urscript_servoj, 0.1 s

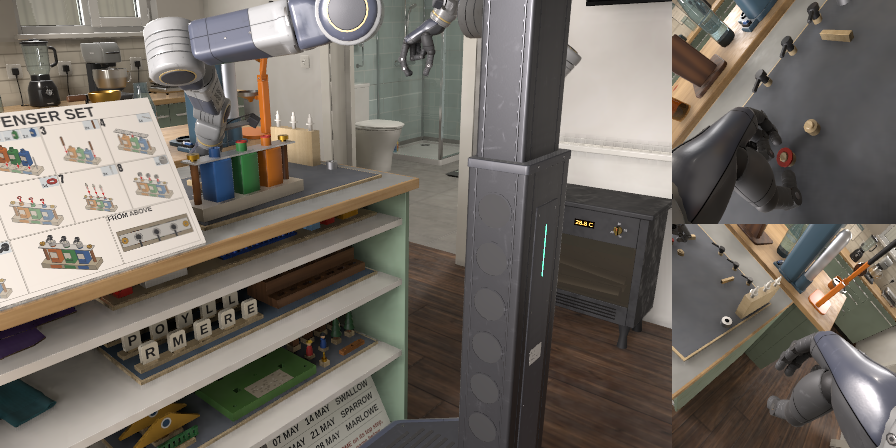R joints 92 70 -57 113 84 -90 -2, 388 -375 1146, 0 0 -100, 97 26 0, 34, tips 15 22 124, 24 72 126, 6 71 125, -10 40 66, -21 39 59. L joints 37 78 -113 73 61 -32 36, 604 160 895, 0 0 -100, -94 34 0, 22, tips 17 -21 107, 17 -72 107, 6 -43 74, -10 -40 66, -21 -39 60. Torso joints 662. Base. Camera -580 916 1247, 67 -67 -32, -71 -70 -3
servoj([1.6126, 1.2207, -0.9910, 1.9754, 1.4616, -1.5772, -0.0421]) # right
rq_move(164) # right
set_thumb([0.015, 0.022, 0.124]) # right
set_index([0.024, 0.072, 0.126]) # right
set_middle([0.006, 0.071, 0.125]) # right
set_ring([-0.010, 0.040, 0.066]) # right
set_little([-0.021, 0.039, 0.059]) # right
servoj([0.6477, 1.3632, -1.9674, 1.2805, 1.0700, -0.5592, 0.6268]) # left
rq_move(198) # left
set_thumb([0.017, -0.021, 0.107]) # left
set_index([0.017, -0.072, 0.107]) # left
set_middle([0.006, -0.043, 0.074]) # left
set_ring([-0.010, -0.040, 0.066]) # left
set_little([-0.021, -0.039, 0.060]) # left
set_torso([0.662])
set_base([0.000, 0.000, 0.0000])

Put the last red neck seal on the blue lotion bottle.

set_little([-0.021, 0.039, 0.058]) # right
rq_move(217) # left
set_thumb([0.017, -0.026, 0.107]) # left
set_index([0.017, -0.067, 0.107]) # left
set_little([-0.021, -0.039, 0.059]) # left
set_base([0.000, 0.000, -0.0006])
